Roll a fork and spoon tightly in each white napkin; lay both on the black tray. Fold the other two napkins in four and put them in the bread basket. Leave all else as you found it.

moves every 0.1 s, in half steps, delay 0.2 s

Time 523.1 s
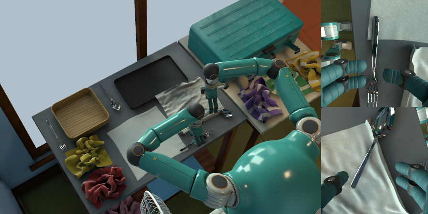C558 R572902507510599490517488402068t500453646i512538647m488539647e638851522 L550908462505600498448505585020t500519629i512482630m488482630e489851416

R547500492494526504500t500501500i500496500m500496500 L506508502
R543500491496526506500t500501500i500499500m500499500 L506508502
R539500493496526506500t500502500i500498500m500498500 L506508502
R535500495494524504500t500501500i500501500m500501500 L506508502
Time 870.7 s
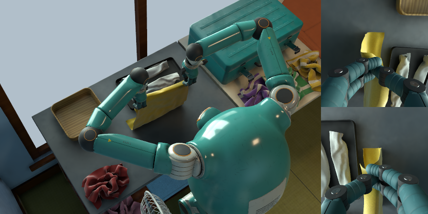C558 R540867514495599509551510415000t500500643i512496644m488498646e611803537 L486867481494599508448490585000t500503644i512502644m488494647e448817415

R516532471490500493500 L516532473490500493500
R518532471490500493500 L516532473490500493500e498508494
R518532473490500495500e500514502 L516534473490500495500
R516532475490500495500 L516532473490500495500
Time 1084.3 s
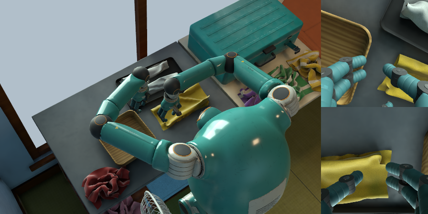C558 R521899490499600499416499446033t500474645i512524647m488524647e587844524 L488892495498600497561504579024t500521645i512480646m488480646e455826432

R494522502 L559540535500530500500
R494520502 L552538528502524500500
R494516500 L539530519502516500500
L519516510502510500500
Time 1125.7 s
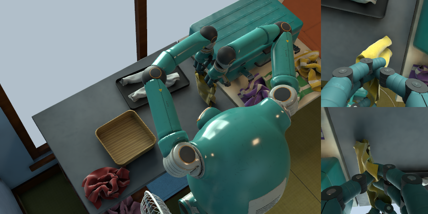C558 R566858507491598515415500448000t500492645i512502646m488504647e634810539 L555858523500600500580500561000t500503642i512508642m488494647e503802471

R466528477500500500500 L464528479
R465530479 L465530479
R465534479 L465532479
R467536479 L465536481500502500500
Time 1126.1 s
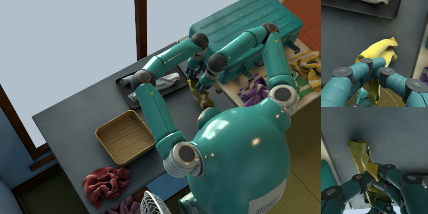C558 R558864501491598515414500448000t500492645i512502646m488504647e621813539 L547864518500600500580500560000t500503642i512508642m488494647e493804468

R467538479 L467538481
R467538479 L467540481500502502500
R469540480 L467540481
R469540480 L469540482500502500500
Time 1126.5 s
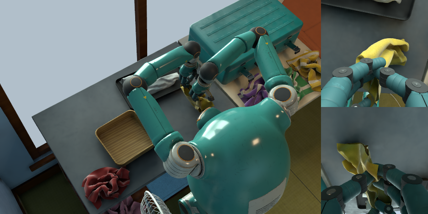C558 R551872497491598515415500448000t500492645i512502646m488504647e611818538 L540871513500600500581500559000t500503642i512508642m488494647e485808464

R469540480 L469540482
R469538480 L469540482500502500500
R469538482 L467538481
R469538482 L467538481
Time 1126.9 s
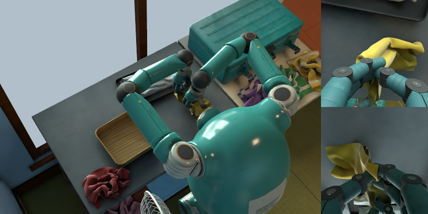C558 R544880493491598515415500448000t500492645i512502646m488504647e603824536 L533880509500600500581500558000t500503642i512508642m488494647e478813460

R469538480 L467538481
R471538480 L469538482498502502500
R471538482500500502500 L469540484
R471538482 L469540484
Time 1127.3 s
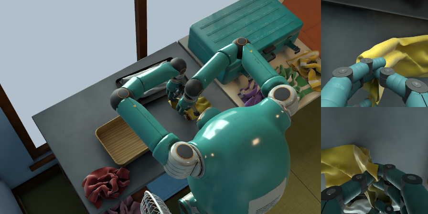C558 R538887490491598515414500448000t500492645i512502646m488504647e596830533 L527887506500600500582500558000t500503642i512508642m488494647e473817456

R471540482 L469540482
R471540480498502502500 L469540482
R471540482 L471540484500502502500
R473542482 L473542486
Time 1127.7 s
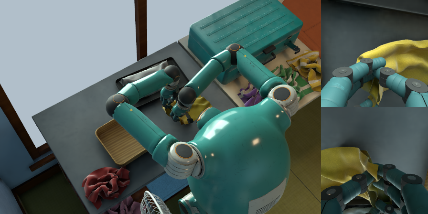C558 R531897485490598515414500448000t500492645i512502646m488504647e589835529 L520897501499600499582501557000t500503642i512508642m488494647e468821452

R475542484 L473542486
R475542484500500502500 L473542484
R477542484 L475542486500500502500
R481534486 L481536488
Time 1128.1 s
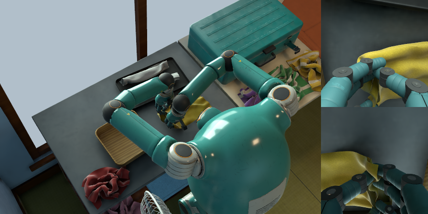C558 R525906482490598514414499449000t500492645i512502646m488504647e585841524 L514906498498600499583502556000t500503642i512508642m488494647e465826448

R487526491498500502500 L487526493
L492512497
R500504498
hold
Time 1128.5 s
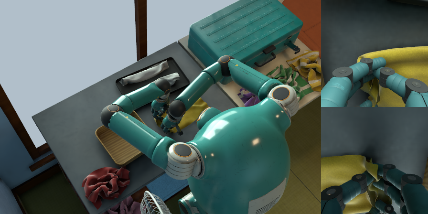C558 R521913479489598514414498449000t500492645i512502646m488504647e582845521 L510913495498600499583503556000t500503642i512508642m488494647e463829445

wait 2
R500500500t500522487i500484491m500482490 Lt500484491i500507495m500519490
Rt500509494i500497496m500495495 Lt500497497i500493500m500506495
Rt500493499i500512500m500511499 L498500500t500512502i500478504m500491499
R500500498t500487501i500517501m500516500 Lt500518503m500486499
Rt500485501i500518501m500517500 Lt500522504i500478504m500485500
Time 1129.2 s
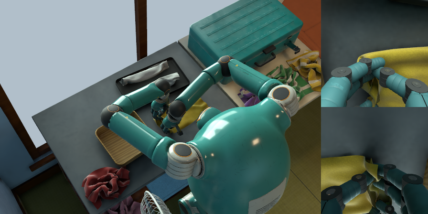C558 R521913479489598514414497449000t500492645i512504646m488505646e582846521 L510913496498600499583503556000t500503642i512505642m488493647e463830445

Rt500490502i500511501m500511501 Lt500519505i500479505m500490501
Rt500496500i500504500m500504500 Lt500506502m500496501
hold
R498500500t500501500m500499500 Lt500498500m500501500
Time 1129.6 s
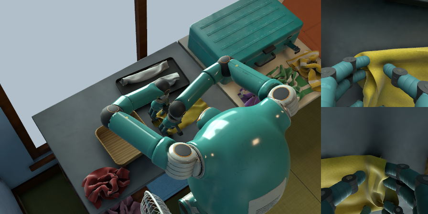C558 R521913479489598514414497449025t500478646i512520647m488521646e582846521 L510913496497600499583503556024t500523645i512483646m488479646e463830444

hold
R496500500 L498502498
R496500498 L496502498
R496500498 L496502498
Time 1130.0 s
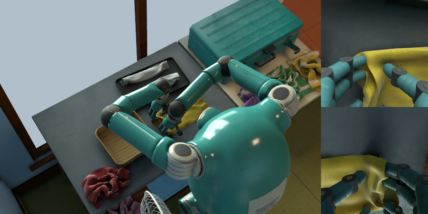C558 R521913479489598514414497449024t500479646i512520647m488520646e582846520 L510913495497600499583503556024t500521646i512480647m488479647e463830444

R496502498 L496500498
L496500498
R498502498 L496500498
R498500500 L496502498
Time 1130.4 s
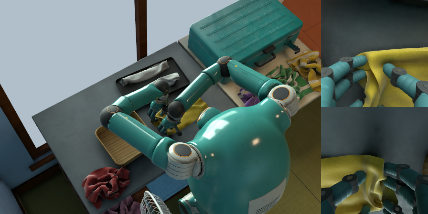C558 R520913478489598514414497449024t500479646i512520647m488520646e581846520 L509913495497600499583503556024t500521646i512480647m488479647e463830444

R498500500
R498500500
hold
hold
R500486500 L500486500
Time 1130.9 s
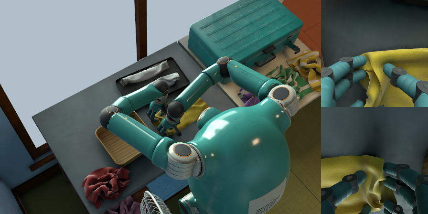C558 R520913478489598514414497449024t500479646i512520647m488520646e580846519 L509913495497600499583503556024t500521646i512480647m488479647e462830443

R500472500 L500470500
R500460500500498500500 L498460502
R500458500 L500458502e498468500
R506460504494494496500 L506460506498496500500
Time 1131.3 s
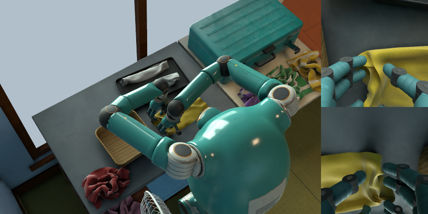C558 R519909478489598514414497449024t500479646i512520647m488520646e580845520 L508909495497600499583503556024t500521646i512480647m488479647e462828443

R511464509490490493500 L509464513498494500500
R525472516489490491500 L518470521498494500500
R535472521488490493500 L526470528500494500500
R544476525488488493500 L533474535500494500500
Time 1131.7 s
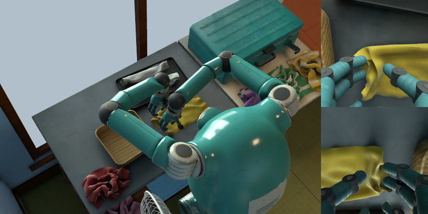C558 R521901479491599509417497444024t500479646i512520647m488520646e582840522 L510901496498600498581503559024t500521646i512480647m488479647e462822444

R548482528491488491500 L537480539500494500500
R544488525492492493500e542484527 L533488535500494500500
R533492521494494496500e535488521 L524492526
R517496511 L513496515
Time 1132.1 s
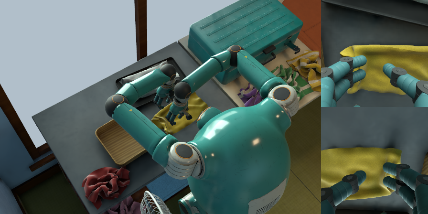C558 R531896485496600500422497438024t500479646i512520647m488520646e591837529 L517896504498600498578503562024t500521646i512480647m488479647e468821451

hold
hold
R500500500
hold
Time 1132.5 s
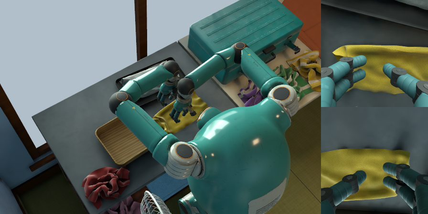C558 R534896487497600499423497437024t500479646i512520647m488520646e595836531 L519896507498600498578503563024t500521646i512480647m488479647e471821454

hold
R506506506t500496500i500504500m500504500 L508506503t500504500i500496500m500497500
R511512515t500490500i500509500m500509500 L515510507t500509500i500490500m500491500
R516518521500502498500m500509500 L521518512502502498500t500509500
R518520523500504498500 L523522514
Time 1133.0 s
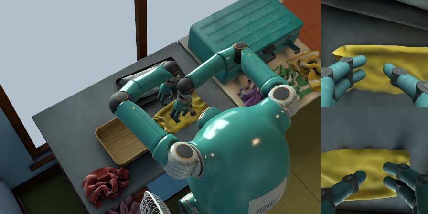C558 R535896487497600499423497437025t500479646i512521647m488520646e596836532 L520896507498600498578503563025t500522646i512480647m488479647e471821455

R518524523 L519526512
R515526519500502500500 L519524512500502500500
R513528515500504498500 L515528511502502498500
R511530513 L515530509502502498500
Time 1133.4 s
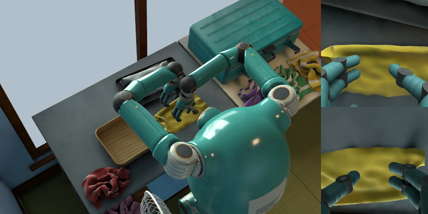C558 R538900492498600499422498438042t500469646i512529647m488529646e601838533 L524900509498600499578502562042t500530646i512471647m488471647e475824457

R509532511 L510532507
R507534509 L510534505
R506536506 L506536504
R502534502 L504536502
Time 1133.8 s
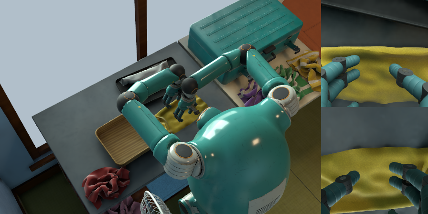C558 R541907495499600499420499439043t500469646i512529647m488529646e604841533 L527907511499600499579501561043t500530646i512471647m488471647e478828459

R500528500 L500528500
R500520500 L500520500
R500512500 L500510500
hold
